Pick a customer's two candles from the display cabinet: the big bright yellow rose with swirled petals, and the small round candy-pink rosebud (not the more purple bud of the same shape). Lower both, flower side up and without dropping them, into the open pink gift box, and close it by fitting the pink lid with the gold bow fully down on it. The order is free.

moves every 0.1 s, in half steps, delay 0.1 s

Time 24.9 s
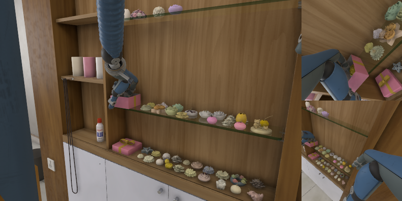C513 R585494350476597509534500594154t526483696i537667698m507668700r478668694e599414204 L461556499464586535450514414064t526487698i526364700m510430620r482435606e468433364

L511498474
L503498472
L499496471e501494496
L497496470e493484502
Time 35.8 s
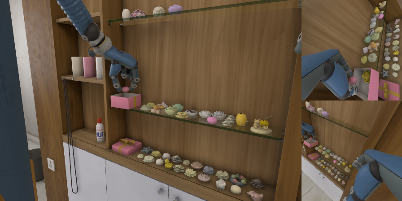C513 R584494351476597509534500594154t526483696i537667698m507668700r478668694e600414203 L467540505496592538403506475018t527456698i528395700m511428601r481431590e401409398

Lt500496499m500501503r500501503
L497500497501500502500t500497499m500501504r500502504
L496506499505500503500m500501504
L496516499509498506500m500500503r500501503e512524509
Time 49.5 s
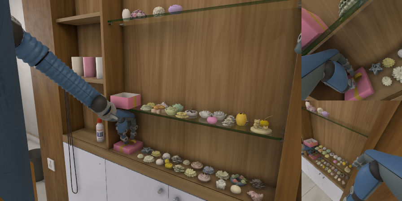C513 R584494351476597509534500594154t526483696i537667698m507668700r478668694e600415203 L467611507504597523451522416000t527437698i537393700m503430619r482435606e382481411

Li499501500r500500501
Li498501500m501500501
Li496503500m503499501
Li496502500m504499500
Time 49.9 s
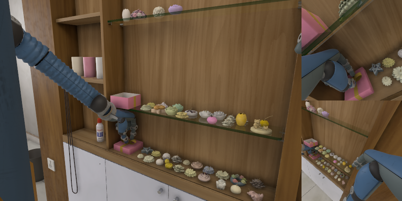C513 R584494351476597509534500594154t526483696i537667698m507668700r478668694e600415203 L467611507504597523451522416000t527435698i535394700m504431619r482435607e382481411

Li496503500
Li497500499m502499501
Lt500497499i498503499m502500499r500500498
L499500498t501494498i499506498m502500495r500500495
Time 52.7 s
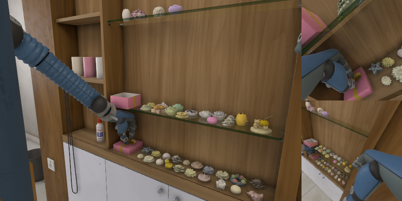C513 R584494351476597509534500594154t526483696i537667698m507668700r478668694e600415204 L467612507504597523451522416000t526435697i528395700m511431613r482435601e383481411

Lt501494498i501508498m500500495r500500495
Lr500500495
Lm500500495r500499496
Lm500500495r500499496
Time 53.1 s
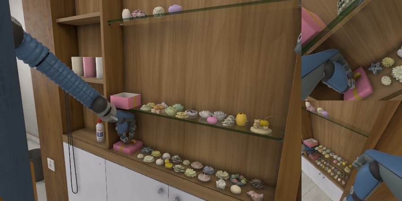C513 R584494351476597509534500594154t526483696i537667698m507668700r478668694e600415204 L467612507504597523451522416000t526435697i528397699m511430612r482435599e383481411

Lm500500495r500499496
Lm500500495r500499496
Lm500499496r500499496
hold
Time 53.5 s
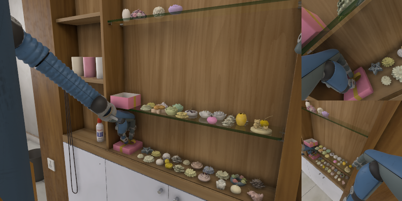C513 R584494351476597509534500594154t526483696i537667698m507668700r478668694e600415204 L467612507504597523451522416000t526435697i528397699m511430605r482434594e383481411

L493494494m500498497r500498498
L489486487
L480478472
L468472455
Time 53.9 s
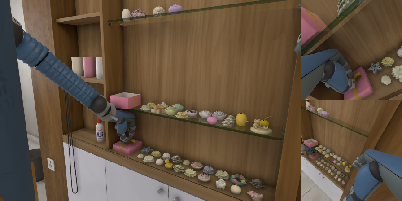C513 R584494351476597509534500594154t526483696i537667698m507668700r478668694e600415203 L466611506504597524451522416000t526435697i528397699m511428601r482431590e380480411

L453474432
L440474410e416478499
L430474393498500500500
L425476384
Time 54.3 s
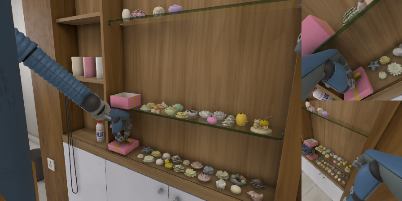C513 R584494351475597509534500594154t526483696i537667698m507668700r478668694e600415203 L460607498504597525451524416000t526435697i528397699m511428601r482431590e369476412

L425470384
L430456387e406464480
L442434405
L460404430495500503500
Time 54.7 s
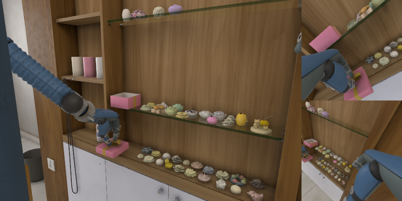C513 R584494351475597509534500594154t526483696i537667698m507668700r478668694e600414204 L447601477505596526452525416000t526435697i528397699m511428601r482431590e345470407

L481378460
Re500500515 L493364478495498503500e466422489
L503358488e474422489
L504356491495498503500e477428486
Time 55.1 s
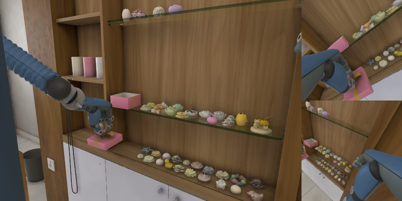C513 R584494351476597509534500594154t526483696i537667698m507668700r478668694e600414204 L444581470505596526452525416000t526435697i528397699m511428601r482431590e335458404

L506354493495498503500t500494499e483428487
L505354495e483436485
L505352495
L508352494498498501500
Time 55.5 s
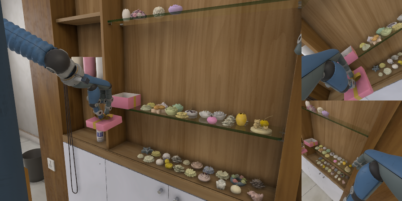C513 R584494351476597509534500594154t526483696i537667698m507668700r478668694e600414204 L445558469504597524453523415000t526435697i528397699m511428601r482431590e329447400

L507356498
L513356505500498502500e504442491
L526376529
L547410560500498502500
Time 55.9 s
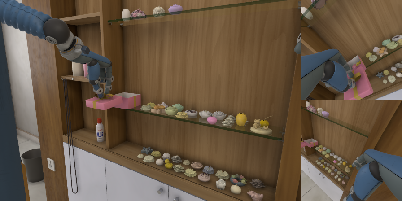C513 R584494351476597509534500594154t526483696i537667698m507668700r478668694e600414204 L446537469504597524454523414000t525435698i528397699m511428601r482431590e326440398

L565450591
L575482608e619472543
L573502610e619492543
L566512597e610508539
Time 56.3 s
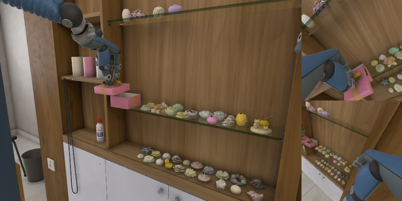C513 R584494351476597509534500594154t526483696i537667698m507668700r478668694e600414204 L455527482502597522454521413000t525435698i528397699m511428601r482431590e338432401

L552516579
L539518558
L522516535
L510510517
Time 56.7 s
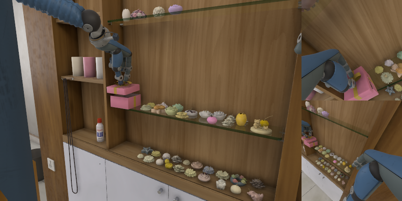C513 R584494351476597509534500594154t526483696i537667698m507668700r478668694e600414204 L465530496501598521454519413000t525435698i528397699m511428601r482431590e354432406

L503502505
hold
hold
Lt500493498
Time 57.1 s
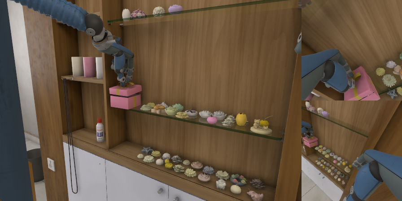C513 R584494351476597509534500594154t526483696i537667698m507668700r478668694e600414203 L466531499502597523455522414000t525435698i528397699m511428601r482431590e356434407

L499498498500500500500
L500502500493496504500
L501506502488494507500
L503508503486494507500
